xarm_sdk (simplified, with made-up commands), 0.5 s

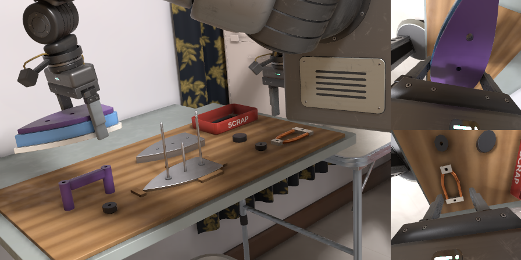R 387 -281 855, 1 0 -100, 98 -20 1, 62. L 527 233 966, -3 -13 -99, 98 -19 0, 103. Base. Camera -222 796 1237, 62 -72 -31, -78 -62 -10
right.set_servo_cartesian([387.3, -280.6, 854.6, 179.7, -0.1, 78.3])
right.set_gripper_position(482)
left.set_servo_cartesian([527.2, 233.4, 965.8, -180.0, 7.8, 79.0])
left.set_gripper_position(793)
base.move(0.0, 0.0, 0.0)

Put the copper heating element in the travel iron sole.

right.set_servo_cartesian([372.0, -277.4, 852.6, 180.0, -0.1, 78.3])
left.set_servo_cartesian([527.3, 233.7, 966.2, -179.9, 7.8, 79.0])
left.set_gripper_position(719)
base.move(-0.1, 0.0, 0.0)
